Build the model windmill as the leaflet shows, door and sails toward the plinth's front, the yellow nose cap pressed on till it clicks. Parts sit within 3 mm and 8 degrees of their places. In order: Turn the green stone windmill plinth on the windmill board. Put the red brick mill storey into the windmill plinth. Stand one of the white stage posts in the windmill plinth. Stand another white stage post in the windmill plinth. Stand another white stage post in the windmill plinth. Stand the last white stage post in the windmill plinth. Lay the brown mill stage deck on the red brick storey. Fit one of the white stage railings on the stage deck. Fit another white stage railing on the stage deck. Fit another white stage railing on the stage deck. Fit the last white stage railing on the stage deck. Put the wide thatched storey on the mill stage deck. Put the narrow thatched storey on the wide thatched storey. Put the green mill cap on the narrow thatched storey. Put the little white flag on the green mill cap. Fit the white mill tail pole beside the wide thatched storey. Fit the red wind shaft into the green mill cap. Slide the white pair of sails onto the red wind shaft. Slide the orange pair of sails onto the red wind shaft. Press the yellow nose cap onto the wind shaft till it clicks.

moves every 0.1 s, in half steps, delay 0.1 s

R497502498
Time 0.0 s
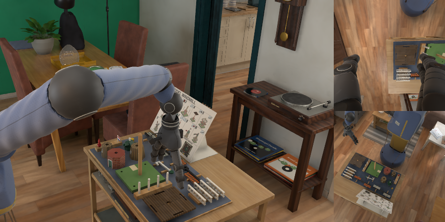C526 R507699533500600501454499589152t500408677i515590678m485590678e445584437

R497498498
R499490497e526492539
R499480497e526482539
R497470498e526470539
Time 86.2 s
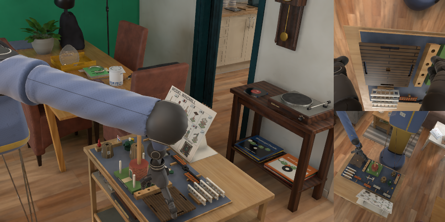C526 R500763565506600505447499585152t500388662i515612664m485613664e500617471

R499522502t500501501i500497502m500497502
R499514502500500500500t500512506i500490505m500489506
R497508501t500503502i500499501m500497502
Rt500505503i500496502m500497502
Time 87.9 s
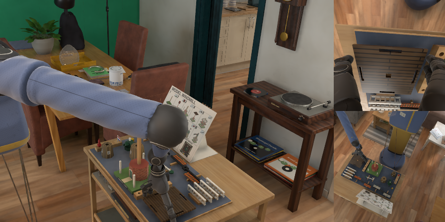C526 R501771565506600505447499585152t500396670i515603670m485604670e500620473

Rt500507504i500495503m500494504
Rt500505503i500496503m500494504
Rt500503502i500496503m500495503
Rt500503501i500496502m500494503
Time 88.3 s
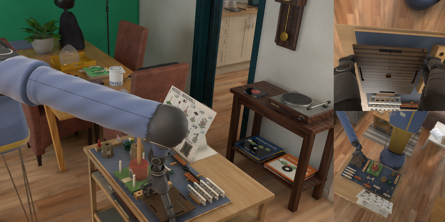C526 R501771565506600505447499585152t500403674i515598673m485597674e500620473

Rt500498499i500495503m500499501
Rt500503501i500496502m500496502
Rt500513505i500489504m500488504
Rt500525509i500482506m500480507
R498494499t500527509i500480507m500478507
R498486499t500527509i500480507
R497472501e500484493
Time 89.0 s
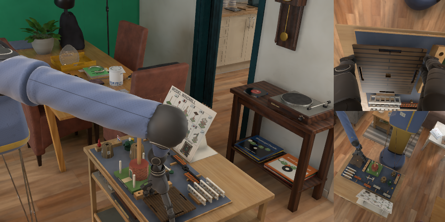C526 R501770565506600505447499585152t500405674i515594675m485594676e500620472

R497456501
R496436502
R492420509
R485406521e499464497
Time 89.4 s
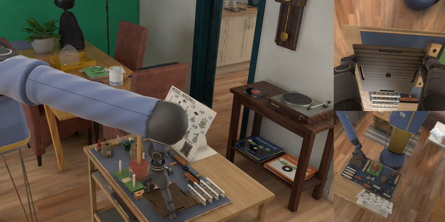C526 R501762565506600505447499585152t500405675i515594675m485594676e500616470

R471396541e509456517
R461388556500498500500e515452530
R458386561
R458388561497498501500
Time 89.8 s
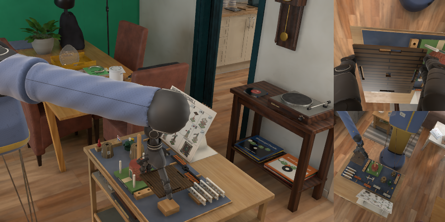C526 R496741573506600506446498584152t500405675i515594675m485594676e501606472

R458386561497498501500
R456392565e516448554
R451404569500498500500e515448568
R445426579e518454586
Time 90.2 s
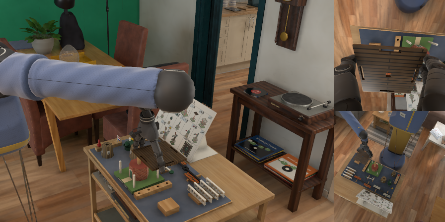C526 R487717585506600506446498584152t500405675i515594675m485594676e504596482

R439448589499498502500e519466605
R436468599e518478618
R431486603500498500500e514490628
R436504590500498500500e508492619
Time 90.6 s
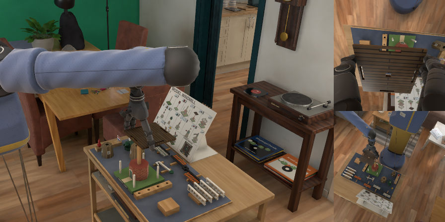C526 R475706604505600505445499583152t500405675i515594675m485594676e508587506

R453518563e500488589
R473524533e498488546
R488522509e500502512
R497514498
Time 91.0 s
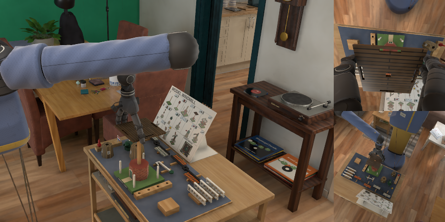C526 R465709619505600504444499583152t500405675i515594675m485594676e509584528

hold
hold
hold
hold
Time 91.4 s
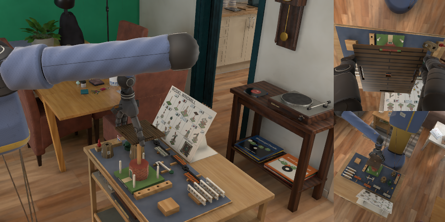C526 R465712618505600505444499583152t500405675i515594675m485594676e509585528

hold
R496500500501500498500
R496504500
R495508501502500497500
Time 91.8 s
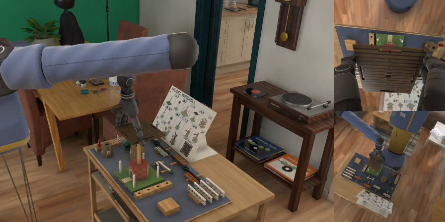C526 R465712619505600505444499583152t500405675i515594675m485594676e509585528

R495512504
R493516503500498496500
R495520501
R496532500501500498500
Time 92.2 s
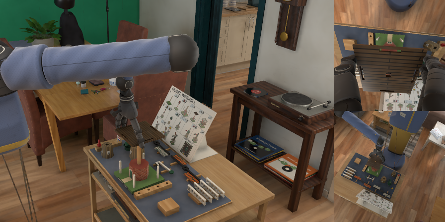C526 R465715619507600506443499582152t500405675i515594675m485594676e510588530

R497544498
R496560500e503544507
R495574501e503552511
R496578502e503558507
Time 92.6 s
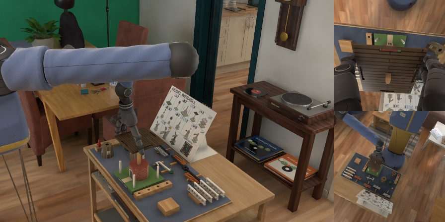C526 R465725619508600506444499583152t500405675i515594675m485594676e510594532

R496578500e502558504
R495578501e502556504
R493578500e501558503
R495560501
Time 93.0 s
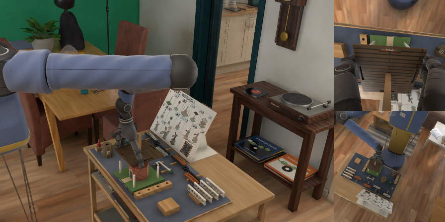C526 R464743619508600506444500583152t500405675i515594675m485594676e510607535

R495546501
R495528501
R495514501
R495504501
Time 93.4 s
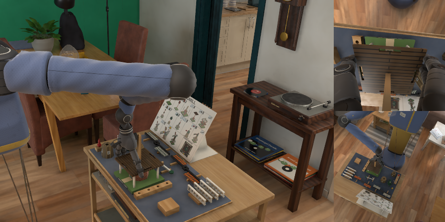C526 R464754619508599506444499583152t500405675i515594676m485594676e510614536

hold
Ri500482506
hold
R496498500499500502500t500520507i500487505m500485506
Rt500507503i500496502m500495502
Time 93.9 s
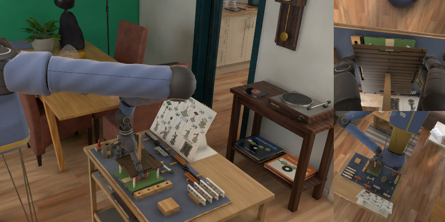C526 R464755619508599506444499583152t500404674i515594676m485593676e510615536

Rt500499500i500501500m500501500
Rt500498499i500502499m500502499
Rt500497498i500503498m500503498
Rt500497498i500504497m500504497
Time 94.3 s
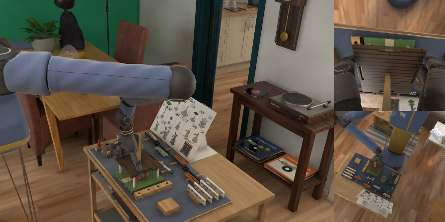C526 R464755619507600506444499583152t500402673i515596675m485595676e510615536

Rt500490493i500509493m500509493
Rt500492494i500507495m500507495
Rt500495496i500505497
Rm500502499
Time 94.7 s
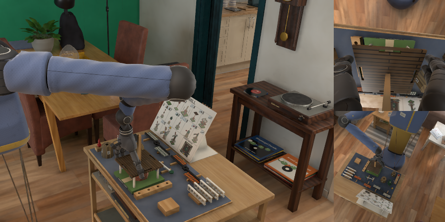C526 R464755619507600506444499583152t500394668i515603670m485602670e510615536

Rt500501501
R494490499501500498500m500501500
R490482497
R486472492501500498500
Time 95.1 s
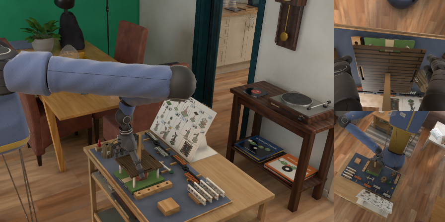C526 R464754619508600506444499583152t500394668i515605669m485604669e510615536

R479462488
R476456486e503470490
R476458486
R482468491
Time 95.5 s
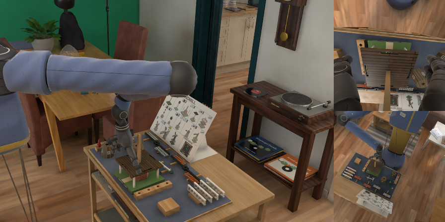C526 R460746616508599507444499583152t500394668i515605669m485605669e510610534

R489480496
R494490499
R496496500
hold
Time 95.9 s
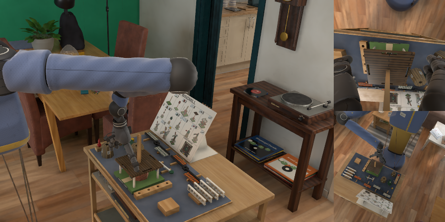C526 R458743615508599507444499583152t500394668i515605669m485605669e510607534

hold
hold
R503496495500496500500t500505503i500496503m500495503
R511494490498494499500t500512508i500488508m500488508
R524490479497488501500t500512508m500488508
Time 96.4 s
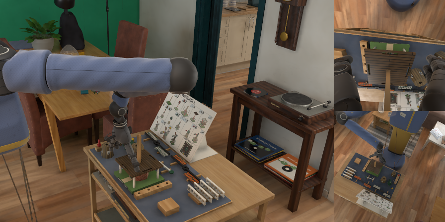C526 R459743614508599507442499582152t500396669i515603670m485603671e511607533

R535488470497482501500t500511506i500487506m500488506
R543486463497478501500t500511502i500487503m500486503
R546486462496478502500t500509501i500488502m500487501e500480434
R546484462496478502500t500505500i500487500m500488500
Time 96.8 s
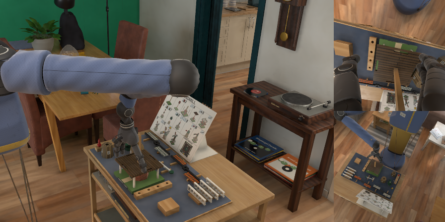C526 R467741607506600506432500573152t500412677i515586678m485586678e511605523

R548486463495476501500t500500499i500488500m500489500
R549490469496476500500t500505500i500489500m500489500
R552494475497476501500t500510500i500488500m500489500
R556500485496476502500t500511500i500488500m500489500e496494465
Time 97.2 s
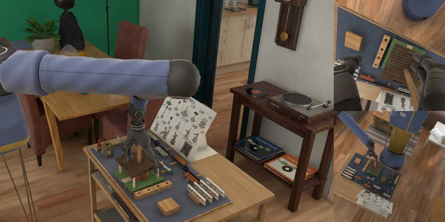C526 R479739600504600504420501560132t500417677i515572678m485571678e510601510

R558504493496478502500t500510500i500489500m500489500e497494482
R561506499497478501500t500509500i500488500m500488500e498496487
R561508499497476501500t500509500i500488500m500488500e499498490
R562510498497476501500t500509500i500488500m500488500e499502497
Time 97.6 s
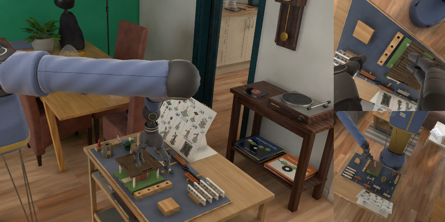C526 R492740598502600503410500544106t500430677i515558678m485558678e509599505

R562510498497476501500t500510500i500488500m500488500e500500500
R561508499497478501500t500510500i500488500m500488500e500510496
R559506498499478502500t500510500i500488500m500488500e499528490
R560508497499476502500t500510500i500488500m500488500e499530490
